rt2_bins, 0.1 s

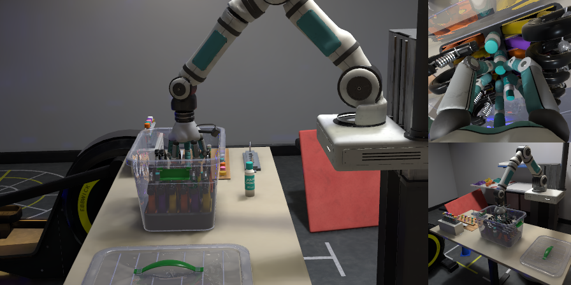R 560 -122 141, -1 1 -100, 95 31 0, 32, tips 0 -24 146, 23 -7 147, 14 20 147, -14 19 146, -23 -8 147. Base. Camera 436 1735 718, 2 -97 -26, -100 -1 -3

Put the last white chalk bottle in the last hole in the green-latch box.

0 128 128 128 128 128 128 204 128 128 128 128 128 128 128 128 128 128 128 128 128 128 128 128 128 128
